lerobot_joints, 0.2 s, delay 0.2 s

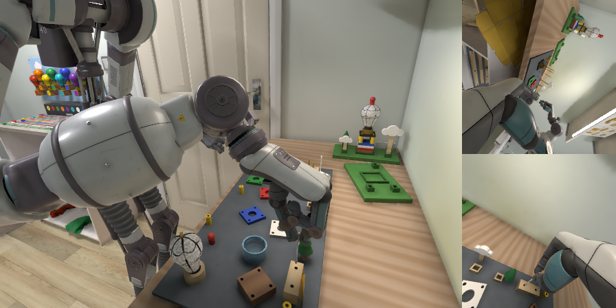R joints 23 44 -22 112 17 -78 47, 643 -352 116, 5 -4 -100, 96 -29 6, 0, tips 22 46 153, 25 66 155, 9 55 83. L joints -33 19 0 119 128 -44 40, 319 127 146, 30 -72 62, -69 29 66, 119, tips 21 14 152, 30 -130 154, 6 -130 154. Torso joints 564. Base. Camera 632 -689 415, -26 88 -40, 96 25 -7
{"right_j1.pos": 22.9, "right_j2.pos": 44.0, "right_j3.pos": -21.8, "right_j4.pos": 111.9, "right_j5.pos": 17.5, "right_j6.pos": -77.5, "right_j7.pos": 47.4, "right_grip.pos": 0, "right_thumb_x.pos": 21.6, "right_thumb_y.pos": 45.9, "right_thumb_z.pos": 152.7, "right_index_x.pos": 25.4, "right_index_y.pos": 65.5, "right_index_z.pos": 155.0, "right_middle_x.pos": 8.9, "right_middle_y.pos": 54.5, "right_middle_z.pos": 83.3, "left_j1.pos": -32.7, "left_j2.pos": 19.0, "left_j3.pos": -0.2, "left_j4.pos": 118.8, "left_j5.pos": 127.6, "left_j6.pos": -43.6, "left_j7.pos": 39.7, "left_grip.pos": 100, "left_thumb_x.pos": 21.5, "left_thumb_y.pos": 13.7, "left_thumb_z.pos": 151.9, "left_index_x.pos": 29.9, "left_index_y.pos": -129.6, "left_index_z.pos": 153.6, "left_middle_x.pos": 5.8, "left_middle_y.pos": -130.1, "left_middle_z.pos": 154.5, "t1.pos": 563.9, "forward.pos": 0.0, "left.pos": 0.0, "turn_left.pos": 0.0}

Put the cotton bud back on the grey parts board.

{"right_j1.pos": 21.3, "right_j2.pos": 44.1, "right_j3.pos": -21.2, "right_j4.pos": 111.8, "right_j5.pos": 16.9, "right_j6.pos": -75.1, "right_j7.pos": 48.0, "right_grip.pos": 0, "right_thumb_x.pos": 22.2, "right_thumb_y.pos": 50.7, "right_thumb_z.pos": 151.3, "right_index_x.pos": 25.8, "right_index_y.pos": 61.3, "right_index_z.pos": 154.2, "right_middle_x.pos": 8.9, "right_middle_y.pos": 54.5, "right_middle_z.pos": 83.2, "left_j1.pos": -32.7, "left_j2.pos": 19.0, "left_j3.pos": -0.2, "left_j4.pos": 118.8, "left_j5.pos": 127.7, "left_j6.pos": -43.6, "left_j7.pos": 39.7, "left_grip.pos": 100, "left_thumb_x.pos": 21.5, "left_thumb_y.pos": 13.5, "left_thumb_z.pos": 151.9, "left_index_x.pos": 29.9, "left_index_y.pos": -129.7, "left_index_z.pos": 153.6, "left_middle_x.pos": 5.8, "left_middle_y.pos": -130.2, "left_middle_z.pos": 154.5, "t1.pos": 563.9, "forward.pos": -0.1, "left.pos": -0.1, "turn_left.pos": 0.0}
